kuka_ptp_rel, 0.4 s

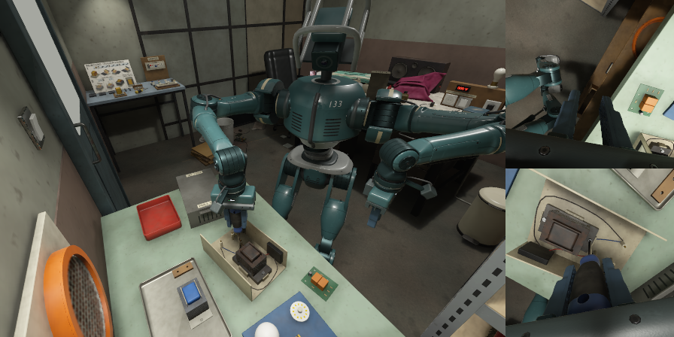R joints 100 21 -102 74 -78 84 -148, 540 -92 163, 0 1 -100, 35 -94 -1, 32. L joints 117 62 -115 124 -80 83 133, 369 252 172, -1 0 -100, 97 -26 -1, 26. Torso joints 373. Base. Camera 925 177 662, -73 -40 -56, -46 89 -3

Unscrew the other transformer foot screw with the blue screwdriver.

R: PTP_REL {A1 0.61, A2 0.15, A3 0.26, A4 0.16, A5 0.33, A6 0.60, A7 0.77}
R: GRIP(0.0)
L: PTP_REL {A1 0.07, A2 0.09, A3 0.03, A4 0.17, A5 -0.01, A6 0.04, A7 0.10}
